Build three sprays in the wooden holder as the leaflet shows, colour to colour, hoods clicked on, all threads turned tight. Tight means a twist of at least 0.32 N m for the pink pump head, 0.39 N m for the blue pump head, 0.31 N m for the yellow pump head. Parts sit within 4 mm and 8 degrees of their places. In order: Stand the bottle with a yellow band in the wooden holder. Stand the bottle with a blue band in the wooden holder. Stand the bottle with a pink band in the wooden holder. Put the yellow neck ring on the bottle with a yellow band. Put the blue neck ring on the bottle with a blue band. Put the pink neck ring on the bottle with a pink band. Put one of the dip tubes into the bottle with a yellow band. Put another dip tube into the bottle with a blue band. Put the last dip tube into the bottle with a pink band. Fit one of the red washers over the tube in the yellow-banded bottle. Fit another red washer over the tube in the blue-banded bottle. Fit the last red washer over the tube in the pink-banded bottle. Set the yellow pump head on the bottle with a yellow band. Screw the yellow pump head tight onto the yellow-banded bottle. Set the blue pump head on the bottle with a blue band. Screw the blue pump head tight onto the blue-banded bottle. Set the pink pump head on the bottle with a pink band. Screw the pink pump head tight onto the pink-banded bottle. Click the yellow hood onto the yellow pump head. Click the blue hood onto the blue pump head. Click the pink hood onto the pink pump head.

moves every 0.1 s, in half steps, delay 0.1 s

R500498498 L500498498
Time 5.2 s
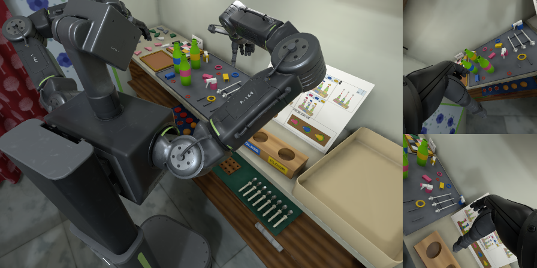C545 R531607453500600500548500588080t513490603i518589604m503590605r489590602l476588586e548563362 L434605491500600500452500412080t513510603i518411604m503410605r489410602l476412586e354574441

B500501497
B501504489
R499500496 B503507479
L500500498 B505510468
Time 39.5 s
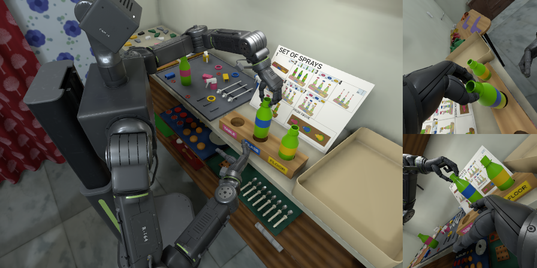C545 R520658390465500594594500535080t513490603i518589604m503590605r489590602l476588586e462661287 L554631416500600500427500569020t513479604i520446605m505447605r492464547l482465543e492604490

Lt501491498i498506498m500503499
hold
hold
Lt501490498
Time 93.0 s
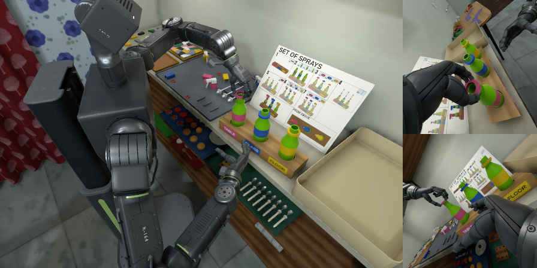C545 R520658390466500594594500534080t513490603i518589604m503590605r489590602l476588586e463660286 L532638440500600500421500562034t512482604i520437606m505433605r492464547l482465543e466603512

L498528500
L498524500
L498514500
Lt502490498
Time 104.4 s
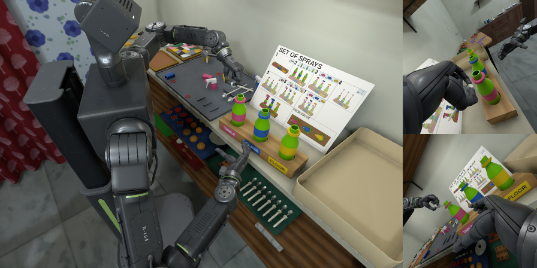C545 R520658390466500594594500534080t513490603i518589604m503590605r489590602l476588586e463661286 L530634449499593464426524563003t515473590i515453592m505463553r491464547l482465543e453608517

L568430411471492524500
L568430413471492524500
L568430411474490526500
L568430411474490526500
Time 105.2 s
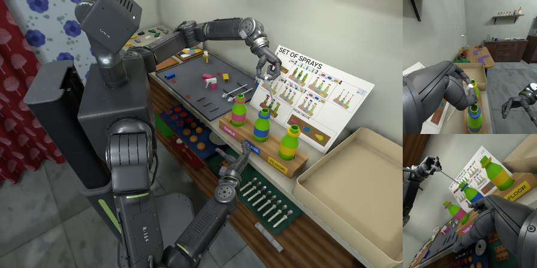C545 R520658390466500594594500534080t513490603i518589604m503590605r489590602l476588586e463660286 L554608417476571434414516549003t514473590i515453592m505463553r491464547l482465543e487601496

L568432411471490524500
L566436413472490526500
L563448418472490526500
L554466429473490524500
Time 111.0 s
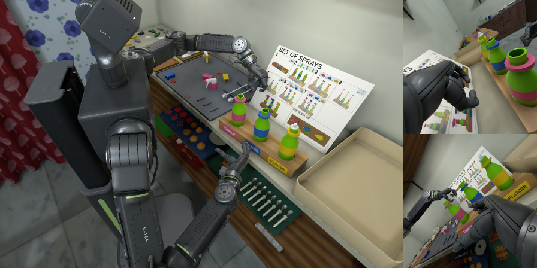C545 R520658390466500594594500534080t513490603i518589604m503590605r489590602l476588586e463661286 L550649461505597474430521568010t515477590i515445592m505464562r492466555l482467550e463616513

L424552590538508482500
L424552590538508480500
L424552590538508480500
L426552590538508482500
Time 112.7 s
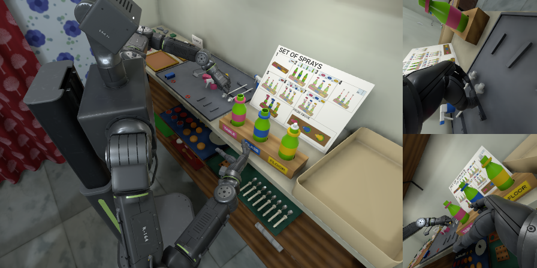C545 R520658390466500594594500534080t513490603i518589604m503590605r489590602l476588586e464661286 L522677498530593522441500581010t515477590i515445592m505464562r492466555l482467550e428613520

L497538496
L497530496
L497520496
L498510498
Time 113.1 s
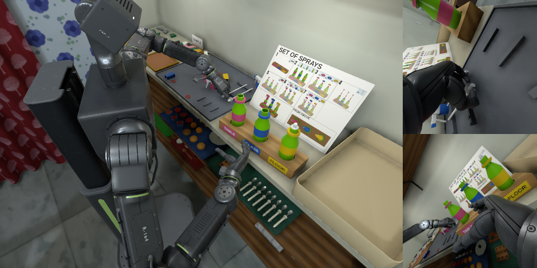C545 R520658390466500594594500534080t513490603i518589604m503590605r489590602l476588586e464661286 L522683497530593522441500581010t515477590i515445592m505464562r492466555l482467550e429614520

hold
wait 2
Lt500495500i501506500
hold
Li501506500
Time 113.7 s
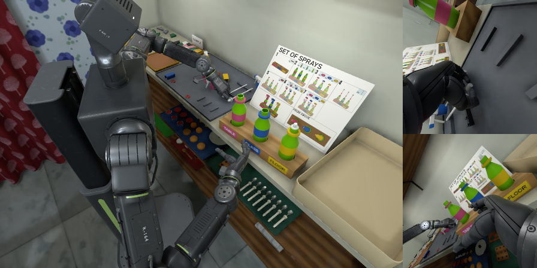C545 R520658390466500594594500534080t513490603i518589604m503590605r489590602l476588586e463661286 L522683497530593522441500581007t515475591i515447592m505464562r492466555l482467550e429614520

Lt500498500i500506500
Lt500502500i500502499
Lt500500499i500503498r500500499
Lt501497497i501504496m500500498r500500497l501500498
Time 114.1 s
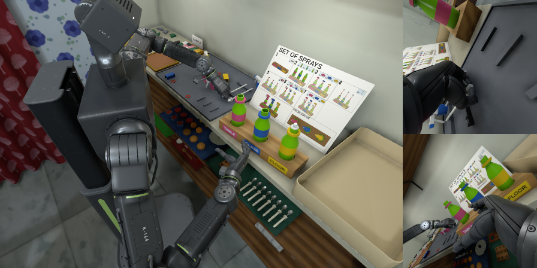C545 R520658390466500594594500534080t513490603i518589604m503590605r489590602l476588586e463661286 L522683497530593522441500581004t514474591i515452592m505464562r492466555l482467550e429614520

Li501504498m500500497
L498496498t501495498i501505498
L498490498t500495499m500500497r500500498l501500498
L498478498r500500498
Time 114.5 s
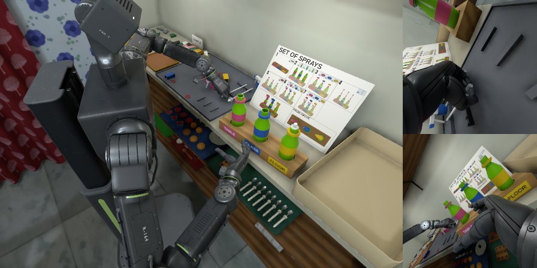C545 R520658390466500594594500534080t513490603i518589604m503590605r489590602l476588586e463661286 L522683497530593522441500581002t515473589i516453591m505464559r492466553l483467548e429614520

L500468498m500500497r500500498l500500498
L498460498r500500498l500500498
L498460498
L498468498m500500498r500500498l500499498
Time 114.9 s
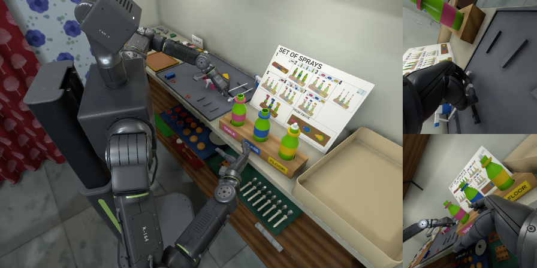C545 R520658390466500594594500534080t513490603i518589604m503590605r489590602l476588586e463661286 L522678497530593522441500581002t515473590i516453591m505464556r492466550l482467545e427613520

L500480498
hold
Lm500499498r500499499l500499499
hold
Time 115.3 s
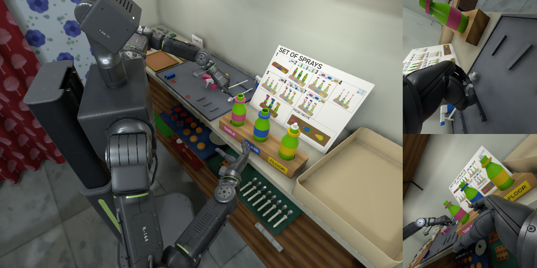C545 R520658390466500594594500534080t513490603i518589604m503590605r489590602l476588586e463661286 L522674497530593522441500581002t515473590i516453591m505463553r492466548l482466544e427612520

hold
L494478487
L490458473498500500500m500499500r500499499l500499499
L484444460486498504500
L482440448471498508500
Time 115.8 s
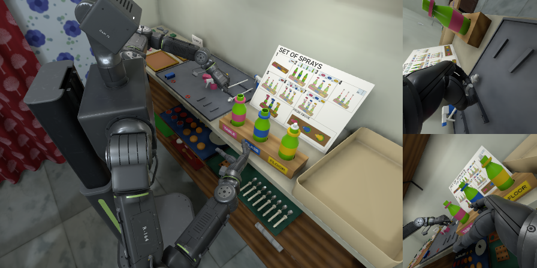C545 R520658390466500594594500534080t513490603i518589604m503590605r489590602l476588586e463661286 L521670494530593522441500581003t515473590i516453591m505462553r492465547l482465543e425611520

L478436436461496512500
L479432426457496512500
L483426416457496512500
L493420412458496514500
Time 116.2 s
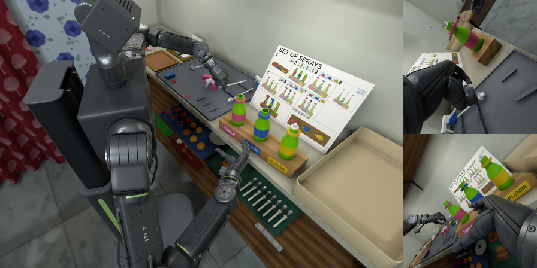C545 R520658390466500594594500534080t513490603i518589604m503590605r489590602l476588586e463661286 L518659483523597501438514577003t515473590i516453591m505462553r492464547l482465542e424609520

L505418414460494518500
L516422419463494522500e549502505
L524426428465492525500e559500503
L528430431468492529500
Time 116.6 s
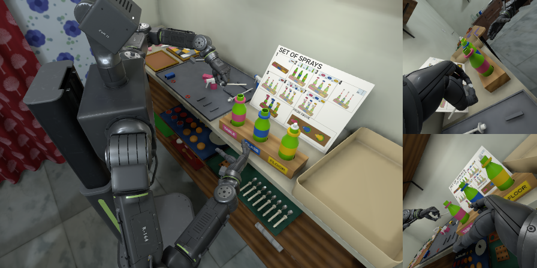C545 R520658390466500594594500534080t513490603i518589604m503590605r489590602l476588586e463660286 L519645467513597479433524570003t515473590i516453591m505462553r492464547l482465542e431609520

L535428434468492531500
L540426431468492531500
L544424431468492531500
L548422428470492531500
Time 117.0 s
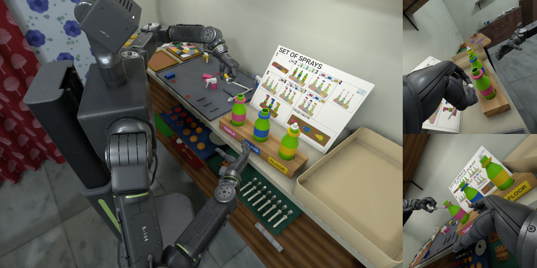C545 R520658390466500594594500534080t513490603i518589604m503590605r489590602l476588586e463661286 L525632455496592461425523562003t515473590i516453591m505462553r492464547l482465542e446610519

L550420428470492531500
L552420428470492531500
L552420428468492531500e588480465
L552420428468490531500
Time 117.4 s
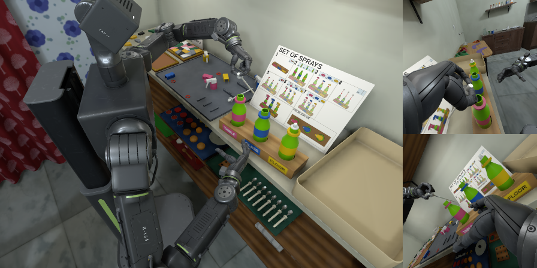C545 R520658390466500594594500534080t513490603i518589604m503590605r489590602l476588586e463660286 L534618442481581444418518555003t515473590i516453591m505462553r492464547l482465542e463608513

L552420428470490531500
L550422428470490531500
L548424428470490531500
L547430432468490531500
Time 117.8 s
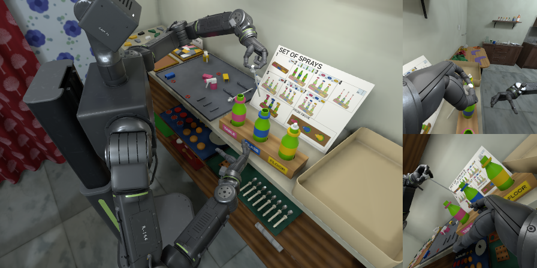C545 R520658390466500594594500534080t513490603i518589604m503590605r489590602l476588586e463660286 L543603429470564429413511547003t515473590i516453591m505462553r492464547l482465542e477604505

L542444439470492531500
L537462448472492528500e541494462
L526490460481494519500
L518512471490496512500
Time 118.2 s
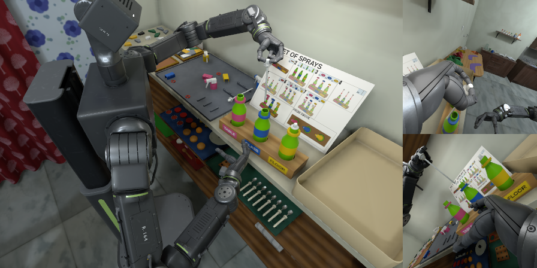C545 R520658390466500594594500534080t513490603i518589604m503590605r489590602l476588586e463661286 L550594418463544419409502542003t515473590i516453591m505462553r492464547l482465542e485602498

L510516484
hold
hold
hold
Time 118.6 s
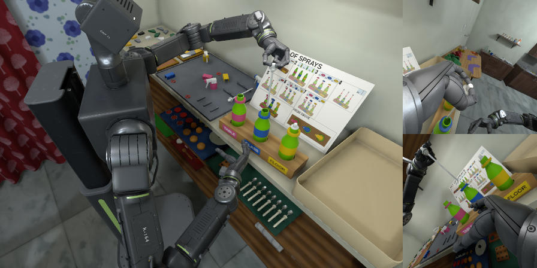C545 R520658390466500594594500534080t513490603i518589604m503590605r489590602l476588586e463661286 L553596415462541417409499541003t515473590i516453591m505462553r492464547l482465542e487603497

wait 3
L496500501
hold
hold
L496498501
hold
hold
L498502500501500504500
L500506498501500508500
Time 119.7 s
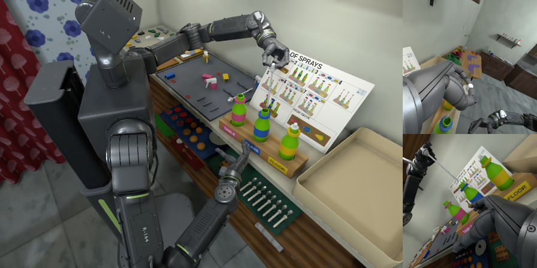C545 R520658390466500594594500534080t513490603i518589604m503590605r489590602l476588586e463661286 L552596415462541417409500541003t515473590i516453591m505462553r492464547l482465542e486603497

L500516498
L498530498
L498552500
L498570500
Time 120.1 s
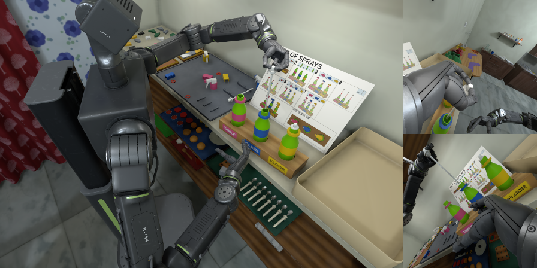C545 R520658390466500594594500534080t513490603i518589604m503590605r489590602l476588586e463661286 L552600415461540417409496541003t515473590i516453591m505462553r492464547l482465542e486606497

L498586500
L498596500e491546505
L496602501e492546503
L496602501
